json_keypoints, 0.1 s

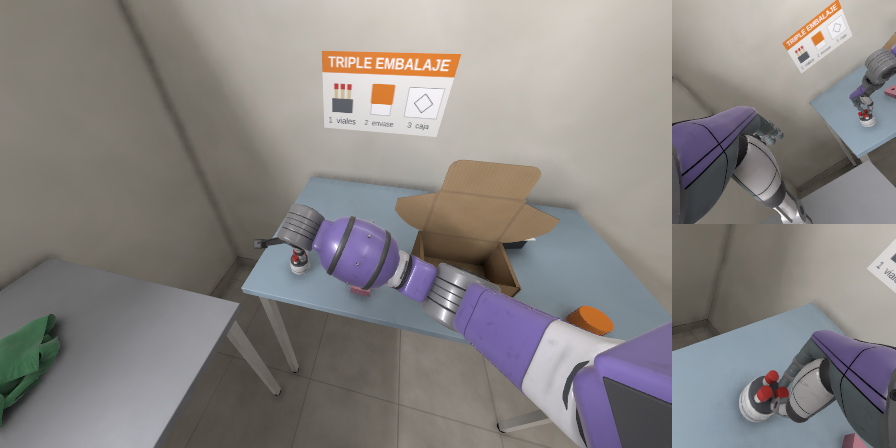R 547 -54 61, 2 0 -100, 98 -18 2, 6, tips 15 32 125, 16 60 126, 7 45 62, -11 44 55. L 389 347 353, 22 -12 -97, -84 48 -26, 96, tips 15 12 123, 21 -106 124, 4 -106 125, -13 -107 122. Base. Camera 139 -24 531, 71 -22 -67, -29 -96 0
{"right": {"points": [545.5, -54.3, 181.4, 534.6, -51.6, 61.2, 560.3, -56.3, 61.6], "thumb": [15.1, 31.5, 124.6], "index": [15.6, 60.3, 125.5], "middle": [6.6, 44.9, 62.3], "ring": [-10.7, 43.6, 55.4]}, "left": {"points": [362.3, 361.7, 469.2, 340.6, 374.9, 338.4, 437.8, 319.0, 368.1], "thumb": [15.1, 12.0, 123.1], "index": [21.1, -105.7, 124.2], "middle": [4.0, -106.2, 125.3], "ring": [-12.5, -106.9, 121.6]}, "base": [0.0, 0.0, 0.000]}

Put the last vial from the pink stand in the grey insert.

{"right": {"points": [545.5, -54.4, 181.6, 533.4, -51.6, 61.4, 561.6, -56.7, 61.8], "thumb": [15.1, 29.5, 124.6], "index": [14.6, 62.3, 125.5], "middle": [6.5, 44.9, 62.2], "ring": [-10.8, 43.7, 55.4]}, "left": {"points": [362.4, 361.7, 469.2, 340.6, 374.9, 338.3, 437.9, 319.0, 368.0]}, "base": [0.2, 0.0, 0.000]}
